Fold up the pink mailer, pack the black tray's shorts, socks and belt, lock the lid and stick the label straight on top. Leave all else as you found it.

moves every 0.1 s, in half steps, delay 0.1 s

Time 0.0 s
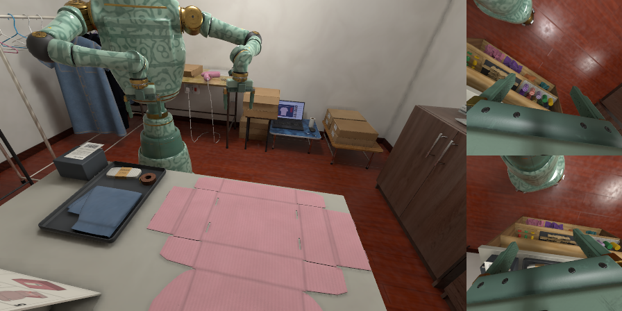C533 R405595472500600500598500520110e336528457 L507588488499600500598501521110e525523558

hold
B501502499
B503506498
R500500500 L500500500 B505512496
B508518494
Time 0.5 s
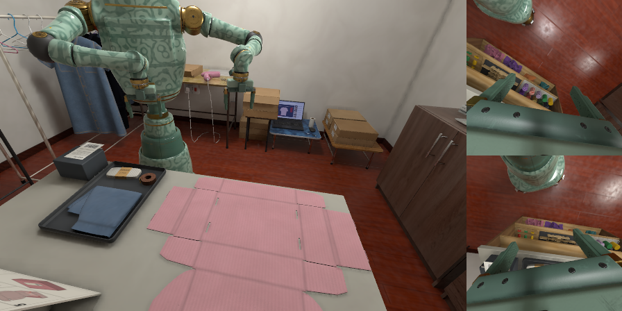C533 R406595471500600500598500520110e336528457 L508588488500600500598500520110e526523558

B511525491
B514531489
B517536487
B519541485
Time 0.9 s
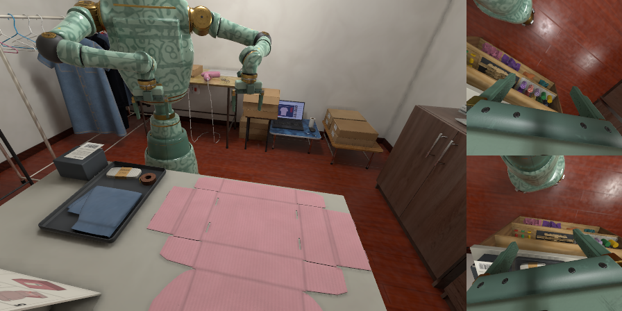C533 R416595468500600500598500517110e344528456 L518588482500600500598500517110e537523552

B521546483
B523551482
B525554481
B527558479
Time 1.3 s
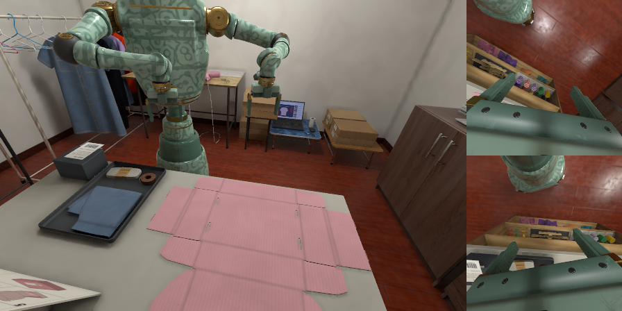C533 R433595462500600500599500512110e360528453 L536588470500600500599500513110e557523540

B529561478
B530563477
B531565476
B531567476
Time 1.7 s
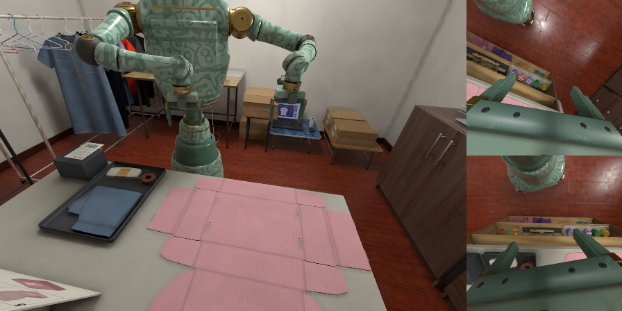C533 R455595452500600500600500506110e381528448 L558588453499600500600501506110e583523522

B532568476
B532568476
B532567476
B531566476
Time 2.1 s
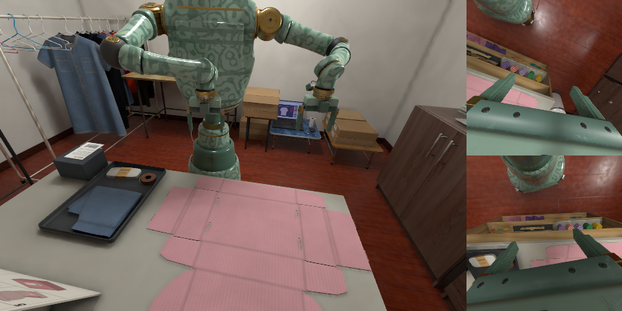C533 R478595439500600500600500499110e404528441 L581589434499600500600501499110e610523501

B530565476
B529563477
B528560478
B527557480
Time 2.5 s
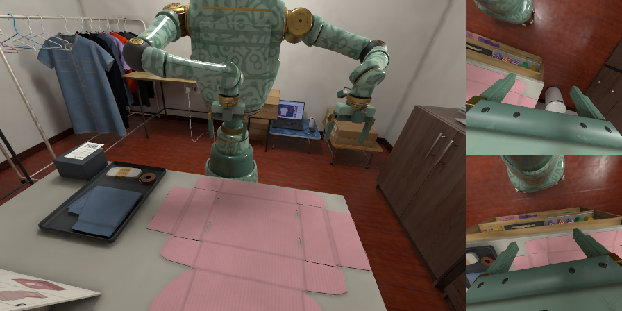C533 R499595426500600500600500492110e425528433 L601589413499600500600501492110e636523478

B525553481
B523549483
B520545484
B518540486
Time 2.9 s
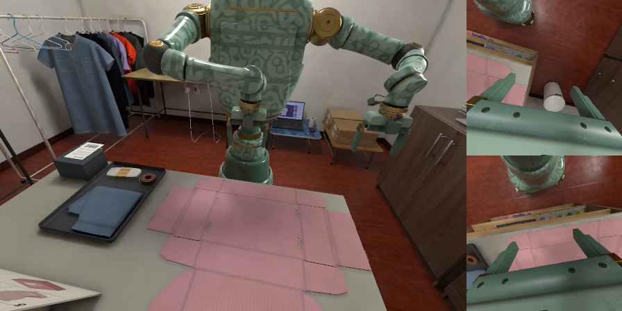C533 R513595416500600501599500487110e443528425 L615589398499600500599501487110e655523458

B516534487
B513528490
B510523492
B507517494
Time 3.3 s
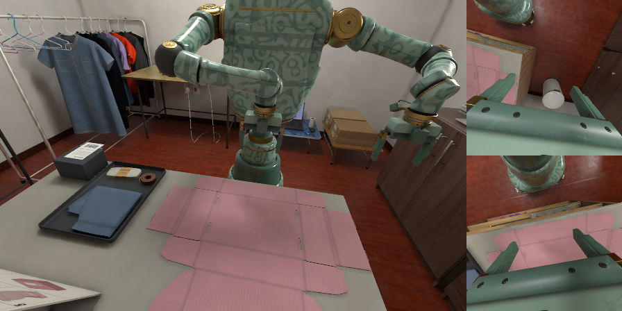C533 R525595406500600501599500483110e454528419 L626589385499600500599501483110e667523444

B505510496
hold
hold
hold
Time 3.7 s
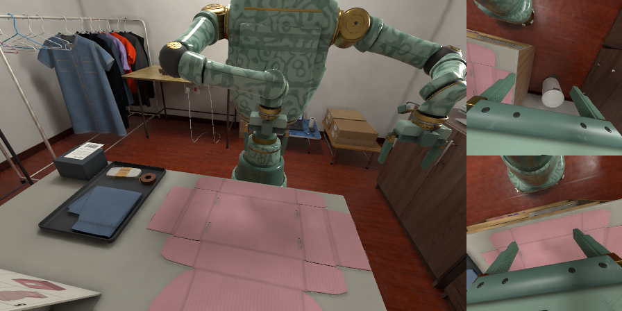C533 R527595404500600501598500482110e457528417 L628589381499600500598501482110e671523439

hold
hold
hold
hold
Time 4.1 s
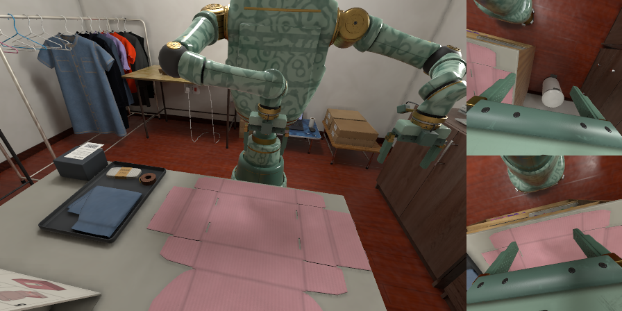C533 R527595405500600500598500482110e457528417 L628589382499600500598501482110e671523439

hold
hold
hold
R501500504502502499500
R503500508505506496500
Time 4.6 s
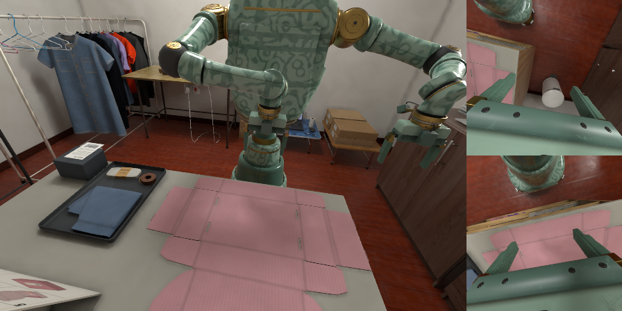C533 R527595405500600501598500482110e457528417 L628588382499600500598501482110e671523439

R507500512508512494500e492502503
R509498518512516489500e490500503
R512496523515520487500e486502505
R515494527521526485500e486506508
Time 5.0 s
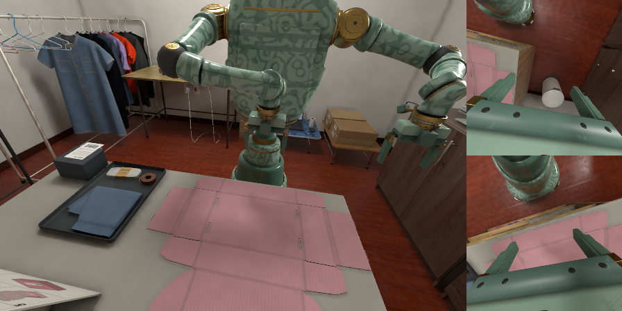C533 R529595408506600507596496473110e456528418 L628589382499600500598501482110e671523439

R520492530524532482500e484506509
R524488532529538481500e480508510
R527480533535544480500e477508512
R531474532539548479500e473510515
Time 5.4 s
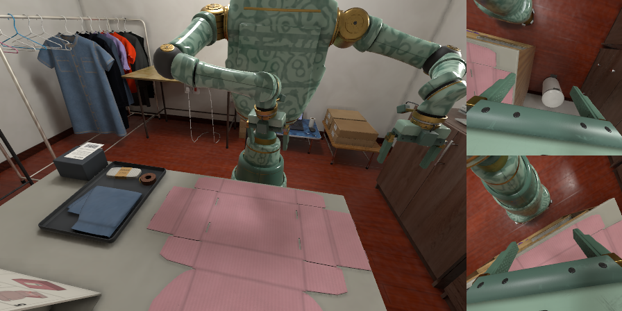C533 R533593414522595522585492448110e452529420 L628589382499600500598501482110e671523439

R534466530542552476500e473510517
R536456526548558477500e470510520
R536446516555564477500e468510521
R536438506562568477500e467512522
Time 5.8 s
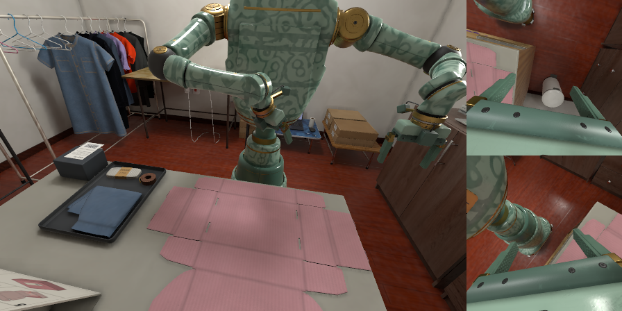C533 R540587419545582534561499421110e447531423 L628588382499600500598501482110e671523439

R534430492567570476500e466512525
R531420477574574475500e465510526
R522416462582576477500e464510529
R510414443588576475500e464510532
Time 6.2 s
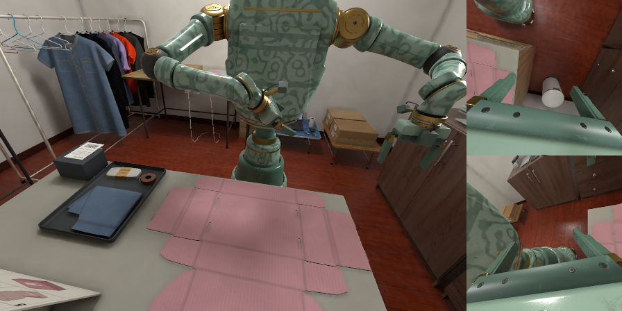C533 R548570416580549534512542410110e440533428 L628589382499600500598501482110e671523439

R496416424593576474500e463510534
R481422407601576473500e463510537
R462432394606576469500e463508537
R443448385610574467500e462506540
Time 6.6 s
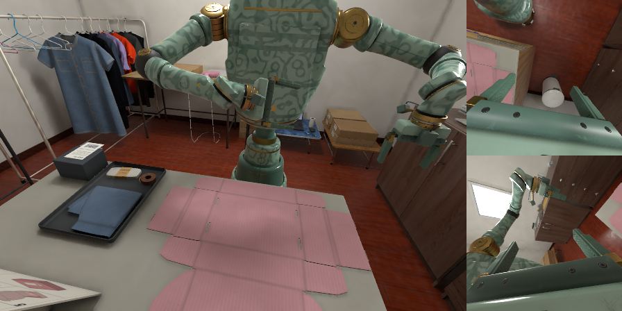C533 R545553399598516506487591461110e432534435 L628588382499600500598501482110e671523439

R425464381610574464500e465506540
R408480382612572460500e465502540
R397496390611570458500
R390512402605566457500
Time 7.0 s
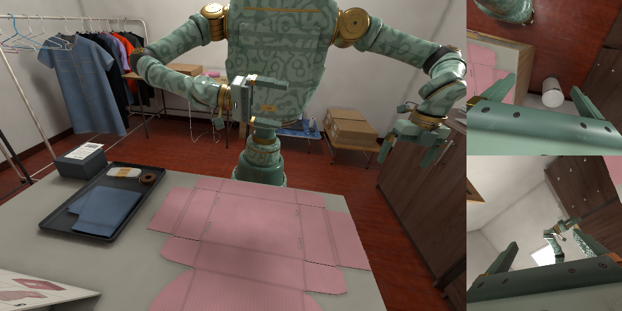C533 R528547375592503460515590541110e425534443 L628589382499600500598501482110e671523439

R391522416599564459500
R395530435594562463500
R404532454586560469500
R415534473579556476500e482466509
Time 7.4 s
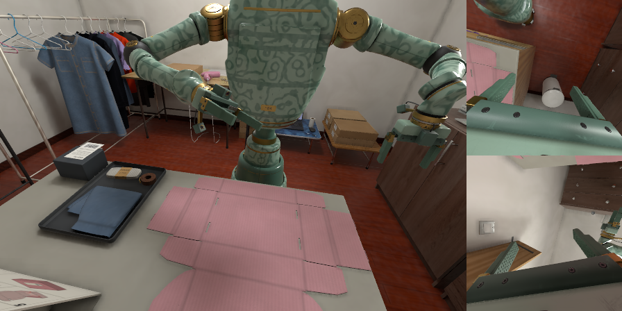C533 R506552359568520429562535570110e419530448 L628588382499600500598501482110e671523439

R425534493574550483500e485460503
R434534511570546491500e486452501
R441530528566542496500e488448497
R445526543563538501500e489446498
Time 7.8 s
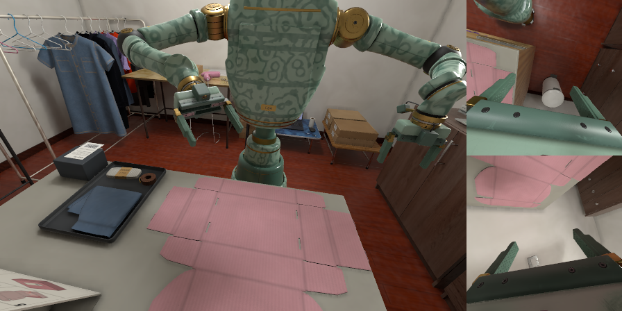C533 R490559359545552428587493549110e415522450 L628588382499600500598501482110e671523439

R447522556561536505500e490446500
R450516564556532509500e491450502
R453512572552530509500e494452502
R456506575550526510500
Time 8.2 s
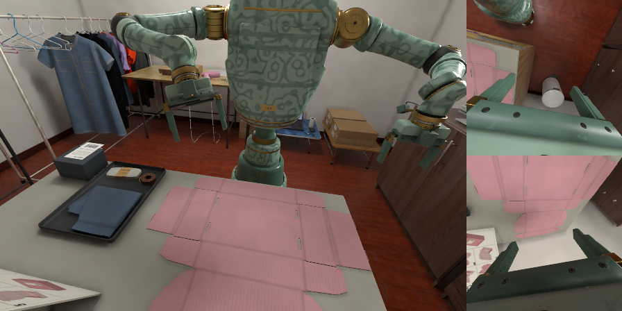C533 R479563371527580446596480519110e413511450 L628589382499600500598501482110e671523439

R457500576545524511500
R461496576541520512500
R466492572537516513500
R470488567534514512500
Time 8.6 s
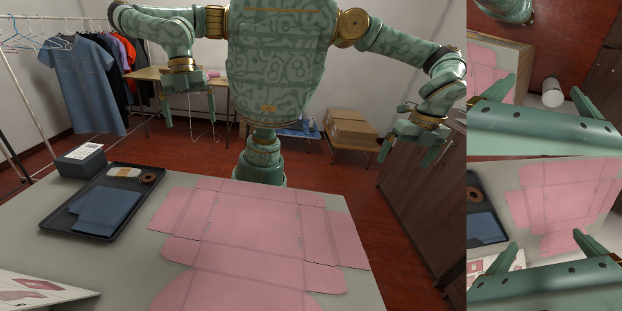C533 R471563387514595470599484496110e411503452 L628588382499600500598501482110e671523439

R471486561531512512500
R475486553526510511500
R480486547522508509500
R484488539519506509500
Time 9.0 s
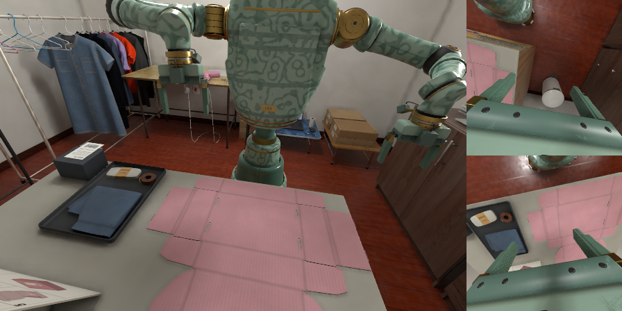C533 R465560400505599489599494485110e410498455 L628588382499600500598501482110e671523439

R488490531515504507500
R492492523511504504500
R493494515507502502500
R496496508
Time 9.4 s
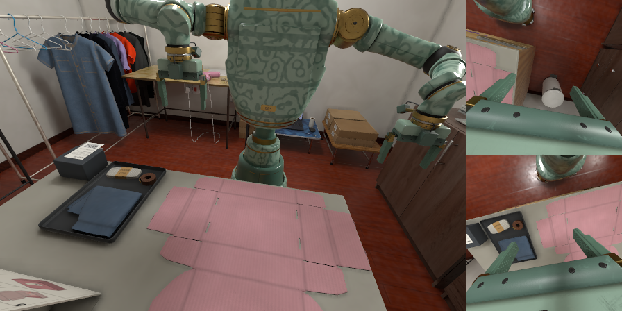C533 R463558405501600498598499482110e410495456 L628588382499600500598501482110e671523439

R500498503501500502500
hold
hold
hold
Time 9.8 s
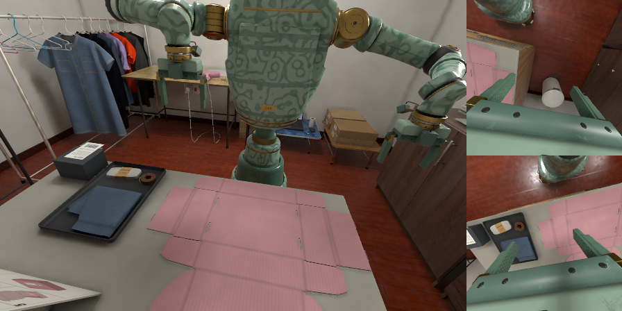C533 R463558406500600500598500481110e410495455 L628588382499600500598501482110e671523439

hold
L494498499
L486496498500500503500
L473494497499500506500e496500491
L465492496500500507500e495500486
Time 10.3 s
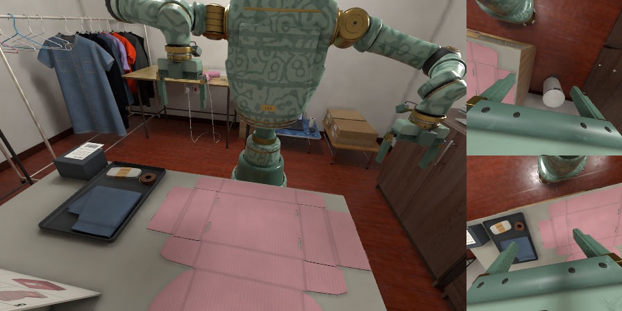C533 R463558406500600500598500481110e410495455 L626588381498600500598502482110e671524439

L454488494502500509500e491500477
R498500501 L445484493502500509500e490500473
L440478492500502510500e487498469
L434474494500502510500e485496466
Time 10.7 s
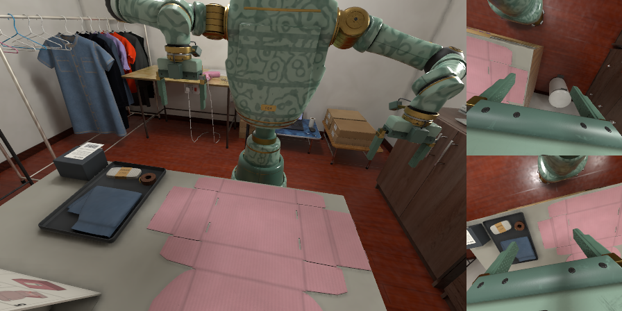C533 R463558406500600500598500481110e410495455 L615585380492600500598508482110e669524434

L432468495502502509500e484488462
L430466497502502509500e481484457
L434462499502504506500e480478455
L438460501e477474455
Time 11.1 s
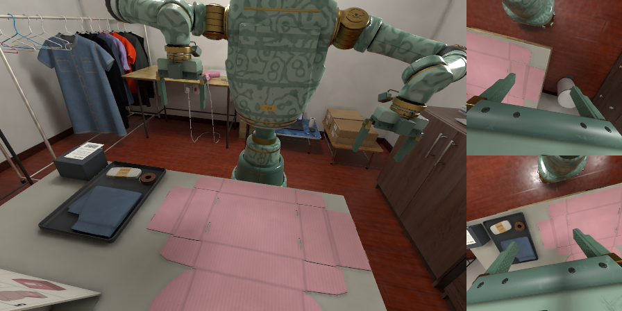C533 R463558406500600500598500481110e410495456 L601579379486599501597514480110e665522426

L445458503500504500500e479464458
L454458504502504499500e478460459
L463460507500502497500e480456465
L473462507500500493500e484452472
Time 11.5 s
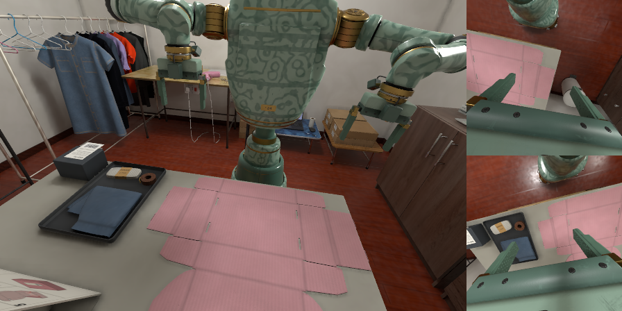C533 R463558406500600500598500481110e410495456 L590570380487599503597513478110e660515417

L482462506498500491500e480446473
L489466506498498491500e482446479
L495470506498498491500e488450487
L499474506498496491500e491458492
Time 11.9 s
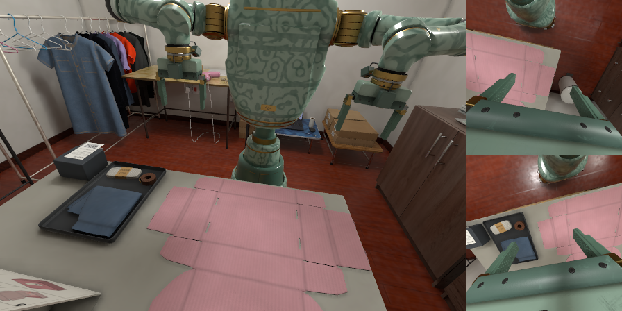C533 R463558406500600500598500481110e410495456 L587563382493600501597507478110e657504412

L502476503498496491500e488466491
L502482503500496493500e495470496
L504486502499498496500e497474500
Le497488500
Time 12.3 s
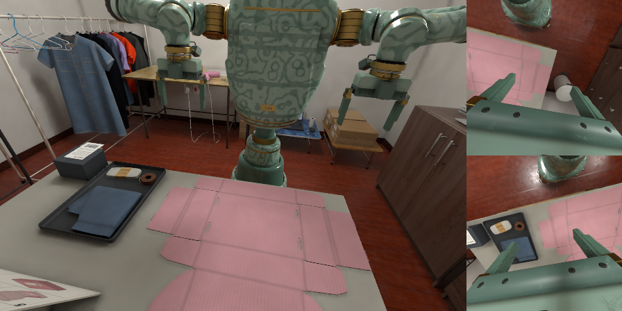C533 R462558406500600500598500481110e410495456 L587559382499600500598501481110e655496410

L501498502
hold
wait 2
R500502500
R500508500e499508498 L500508500e499510498
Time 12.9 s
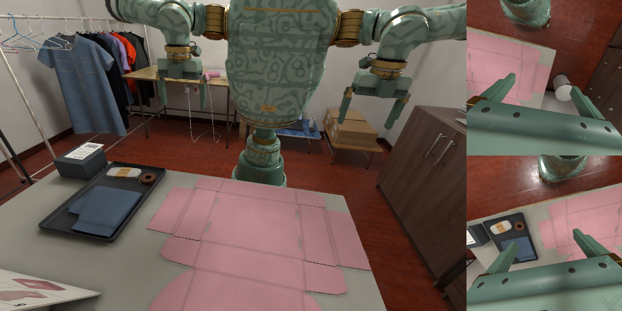C533 R463558406500600500598500481110e410495456 L587558382499600500598501481110e654495410

R500518500e499522496 L500520500e499522496
R500530500e496534495 L500532500502500499500e501534494
R500540500e496544495 L500538500e501544492
R500548500502500499500e495550494 L500546500e501550492
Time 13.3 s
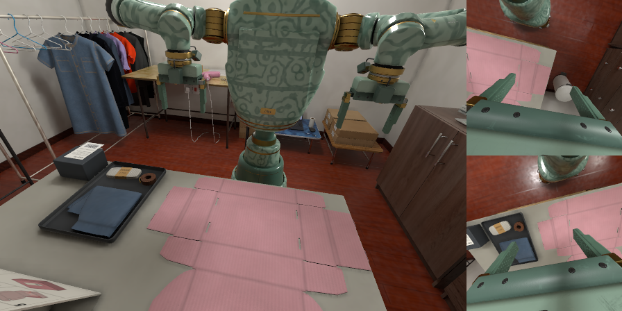C533 R463562406500600500598500481110e410499455 L587562382500600500598500481110e654499410

R501556502e495556494 L500556500e503556490
R500546500e495548494 L500548500e502548493
R500538500e495540496 L501538502e502542493
R501538502e495544494 L501538502e502542493
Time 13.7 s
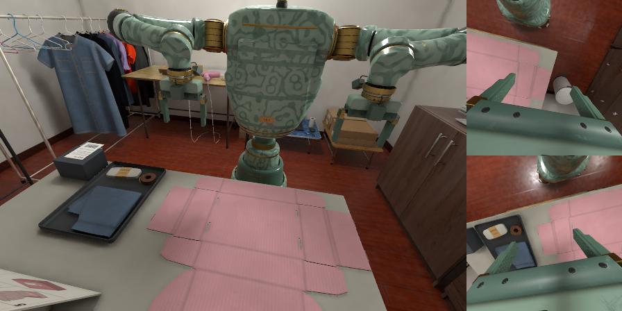C533 R463573406500600501598500481110e409510454 L587573382500600501598500481110e655510408

R501544502e495550494 L500544500e503548490
R500542500e495548494 L499542498e503548490
R500542500e494546495 L498540501e503546490
R498542501e494548492 L500542503e503548490
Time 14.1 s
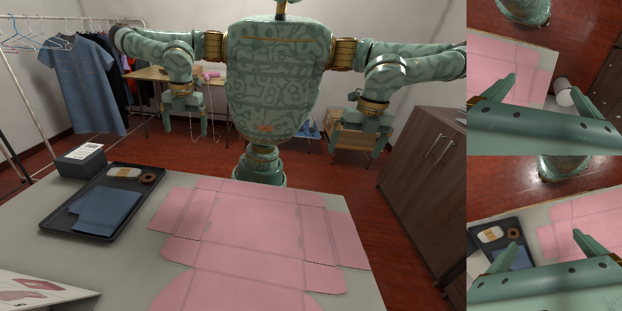C533 R463582406500600501598500481110e408520452 L587582382500600501598500481110e655519406

R498544501e494550492 L501544502e503550490
R500544500e494550492 L500544500e503552490
R500540500e494548492 L500542500e503548490
R501542502e494550492 L501544502e503548490
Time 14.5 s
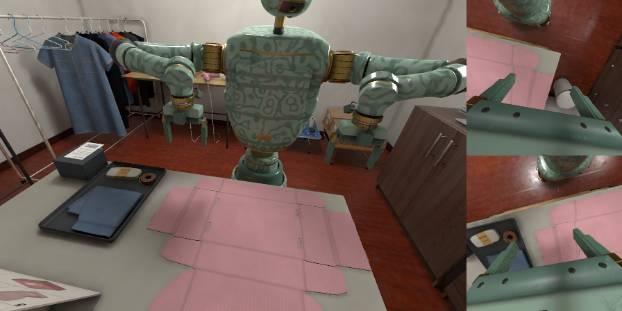C533 R462590406500600501598500481110e406530451 L587590382500600501598500481110e656530404

R501544502e494550492 L501544502e503548490
R500542500e494546492 L500540500e502548489
R500540500e494546492 L500540500e502548489
R500540503e494548492 L500540503e502548489
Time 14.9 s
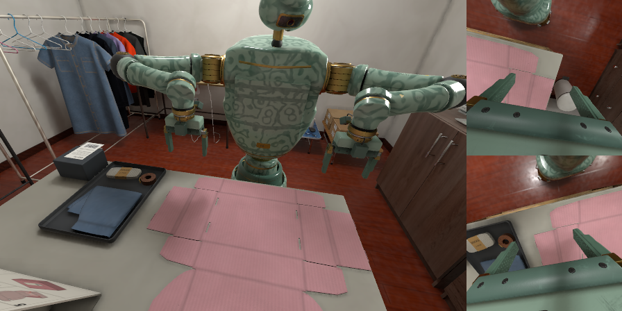C533 R463600406500600501598500481110e405540449 L587600382500600501598500481110e657540402

R500542503e494550492 L500542503e502548489
R501542502e494550492 L501540502e502550489
R501538502e494548492 L500536500e503548490
R501528502e494540492 L500528503e503540490
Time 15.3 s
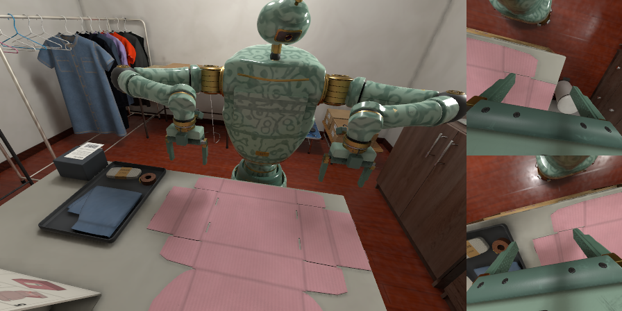C533 R463609406500600501598500481110e404551447 L587609382500600500598500481110e658551400

R500518503e494534495 L500520503e503532490
R498508501498500501500e496522498 Le501520494
hold
hold
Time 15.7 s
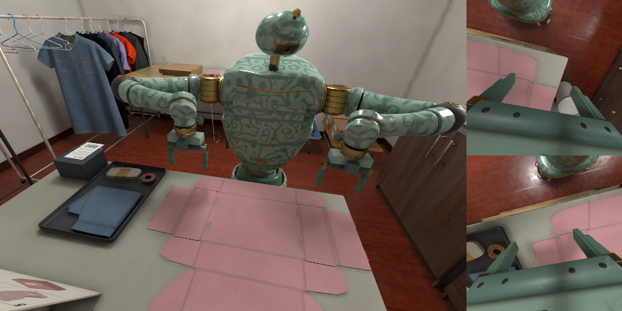C533 R462614406500600500598500481110e402558446 L587614382500600501598500481110e658557399

R501502502
L500502500
R500500500500500500460 L501500502500500500460
R501510502500500500460 L500510503498500501460
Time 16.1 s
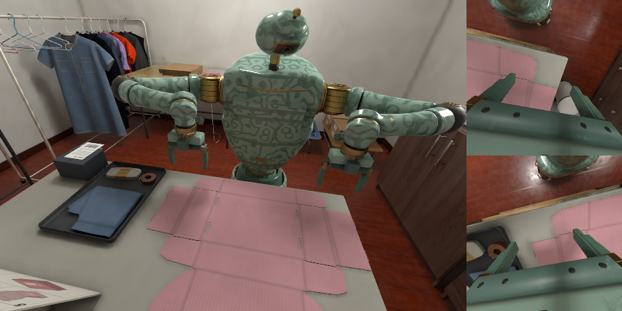C533 R463614406500600500598500481110e403558446 L587614382500600501598500481110e658557399

R501528502500500500460 L498528501497500500460
R503538500500500500460 L498540501500498500460
R503540500500500500460 L500540500500498500460
R502540503499500498469 L500538500500500500465
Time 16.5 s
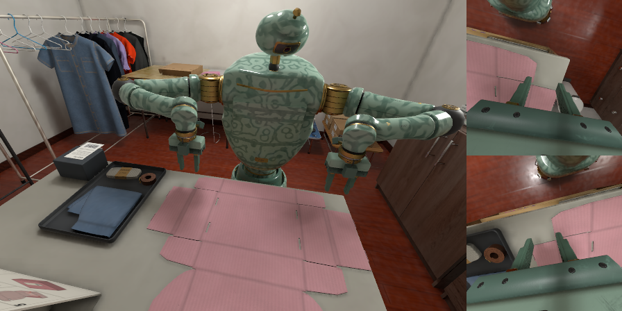C533 R463617406500600500598500481045e403560446 L587617383500600500598500481050e658560398

R502540503 L498538501
R501538502 L498538501
R503538500 L498538501
R501530502 L498532501
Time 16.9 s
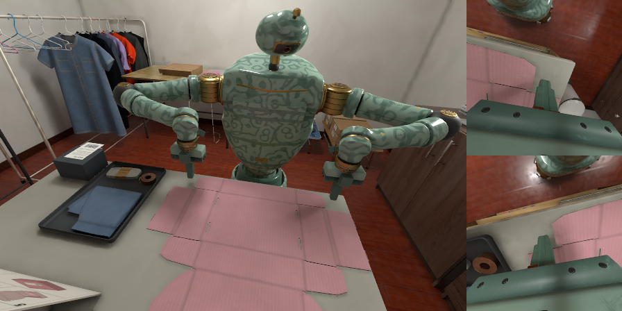C533 R463627406500600500598500481000e403564446 L587627382500600500598500481000e658564398

R500520500500500500500 L498520501
R500512500 L500510500
R500506500 L500508500
R501506502
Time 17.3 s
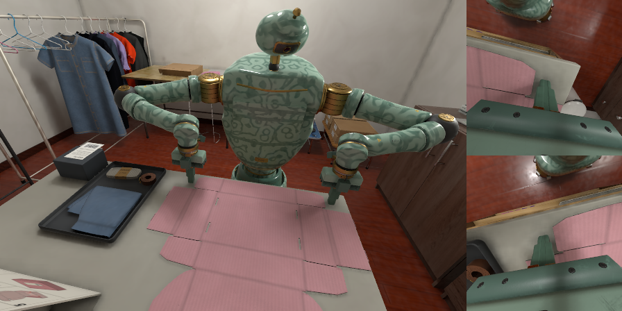C533 R463631406500600500598500481000e403566445 L587631382500600500598500481000e657566398

hold
hold
R516504498 L484506502
R528502494 L471504504
R527502493 L472502503
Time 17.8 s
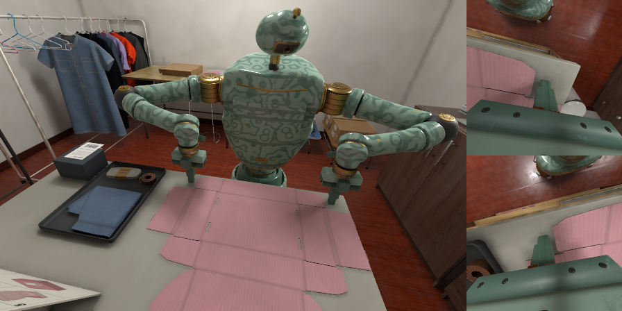C533 R464631406500600500598500481000e403567444 L586631383500600500598500481000e656566397

R511500494 L486500501
R508494497 L491494502
R508486497 L490488500500500503500
R510474500 L490474503
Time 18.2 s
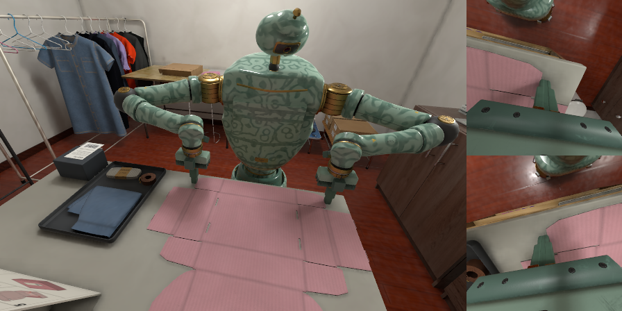C533 R466631405499600500598501481000e405567441 L583631383501600500598499482000e654566394

R513462501 L486462505
R519456499 L482454506
R523454498 L478452507
R528454497 L472454506
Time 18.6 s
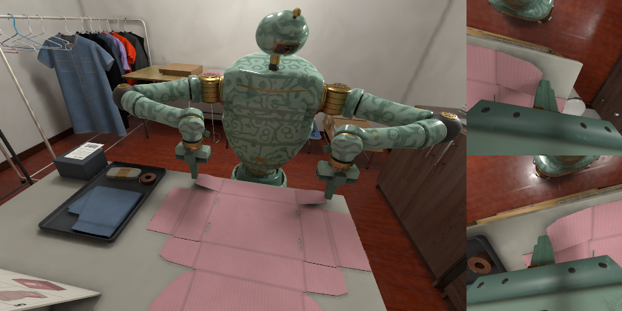C533 R468624405499600500598501481000e405563439 L582624383502600499598498482000e653562393

R528464497499500496500 L472466506502500506500
R507496500497500482500 L494498502503500518500
R482530503496500471500 L518530497504500529500
R472550506493500463500 L528550497506500535500
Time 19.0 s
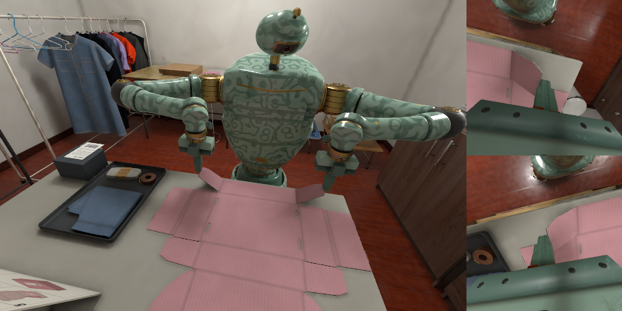C533 R471618405503600500598497481000e405560439 L579618384497600501598503482000e653559393

R475552506492500462500 L525552497506500538500
R488542504493500463500 L514540499504500536500
R500528500493500468500 L503526500503500535500
R513514498493500468500 L485514503505500534500
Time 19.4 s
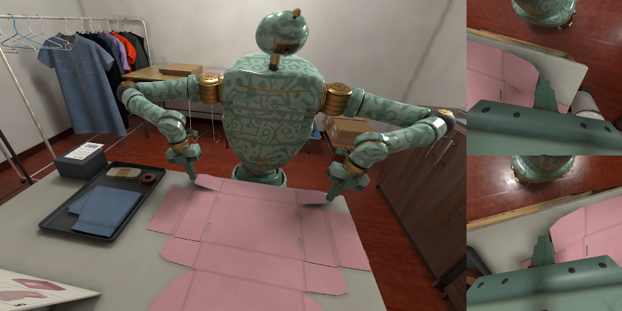C533 R466628406529595495594470482000e400566460 L584628383472596505594529482000e665566410

R524500495493500468500 L475502503505498531500
R526478495495500474500 L472478506505498526500
R529456496496500478500 L472456506502500523500
R538448497497500482500 L463450507503500518500
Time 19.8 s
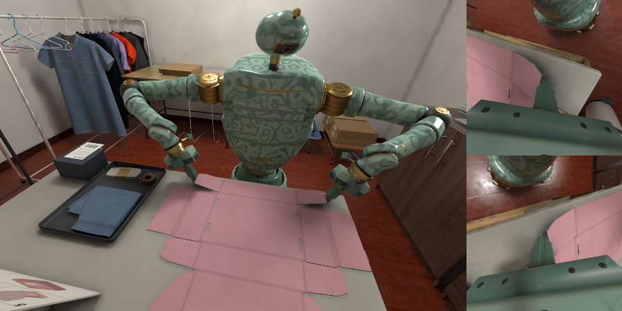C533 R469628405549587491585450484000e399566466 L580628383452587509586549484000e668566416

R538452494497500490500 L462452506503500510500
R541458495 L459456508
R542464494 L457464509500500503500
R542476494 L458476506
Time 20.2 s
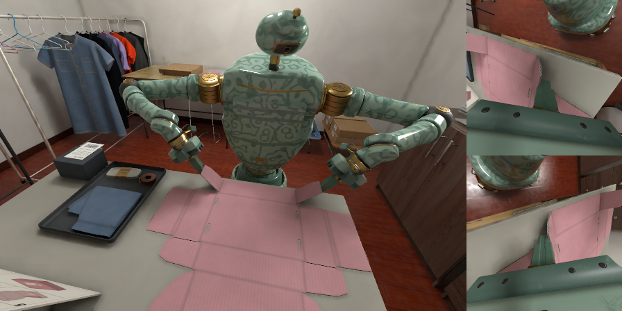C533 R477618403556582489581443485000e400565464 L572618385444582510581557485000e667565413

R542492494 L459492508500500500500
R539516496502500509500e512504442 L462516506499500488500
R534534495505500521500 L466536505496500478500e455506432
R528540494505500531500 L472542506495500469500
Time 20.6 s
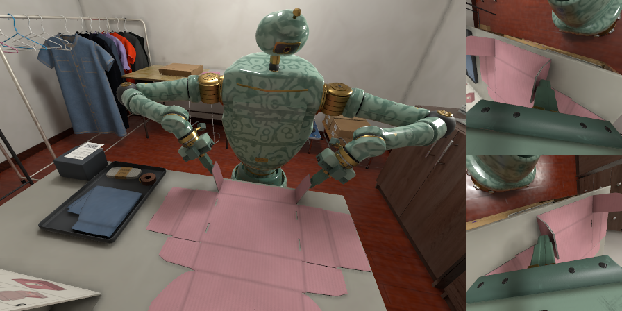C533 R486617402554584490582445484000e401566454 L564616387447584510583554485000e662567405

R525536497506500535500 L475536506494500465500
R525524497506500535500 L475524506494500465500
R526516495505500534500 L474514505493500468500
R528516494503500528500 L472514503494500472500
